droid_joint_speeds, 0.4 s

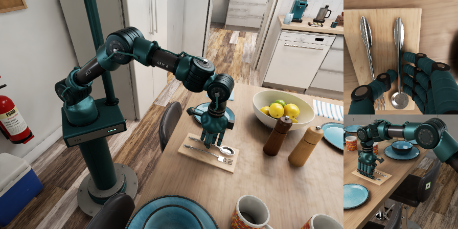R joints -39 48 61 0 71 -89, 575 450 27, 0 0 -100, -62 79 0, 10, tips 0 -17 145, 35 12 147, 12 11 147, -12 11 147, -35 11 147. Camera 978 76 583, -70 35 -62, 43 90 2

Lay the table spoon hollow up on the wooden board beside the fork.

[0.00, 0.00, -0.01, 0.00, 0.01, 0.00, 0.91, 0.000, -0.021, 0.006, 0.000, 0.009, 0.002, 0.000, 0.010, 0.002, 0.000, 0.010, 0.002, 0.000, 0.010, 0.003]
